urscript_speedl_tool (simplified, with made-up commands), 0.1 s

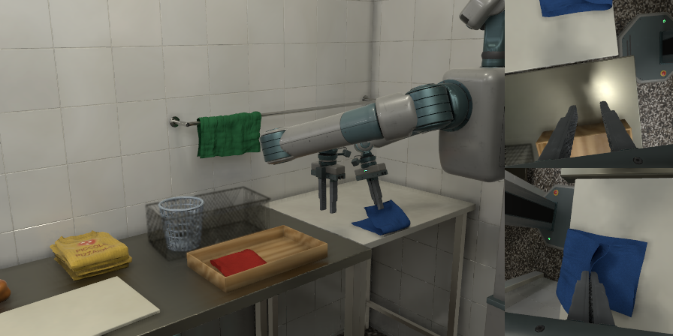R 491 628 1882, 21 94 -28, -55 35 76, 2. L 262 576 1720, 2 100 -2, 58 -3 -81, 40. Base. Camera 710, -1 24 97, 100 2 0

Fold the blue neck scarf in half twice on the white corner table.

right: speedl(in_tool([-0.007, 0.073, 0.031, 0.17, -0.01, 0.00]), a=5)
right: rq_move(255)
left: speedl(in_tool([0.000, 0.000, 0.000, 0.00, 0.00, 0.00]), a=5)
left: rq_move(175)
set_base([0.000, 0.000, 0.00])
